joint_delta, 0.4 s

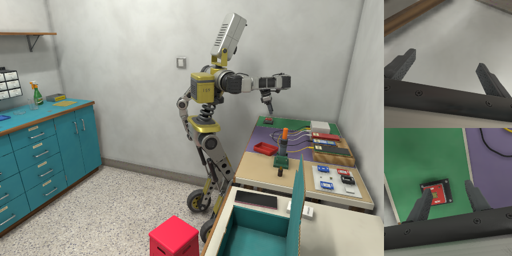R joints 90 6 -102 90 -108 89 123, 455 4 904, 29 -21 -93, -60 -80 -1, 59. L joints -40 18 -13 59 22 43 47, 126 309 541, 86 -2 -51, -36 68 -64, 110. Torso joints 405. Base. Camera -549 -1454 1412, 26 90 -35, 96 -28 0

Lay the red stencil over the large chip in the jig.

R547682498705501523517500 L497501501504501498499500 B500500500
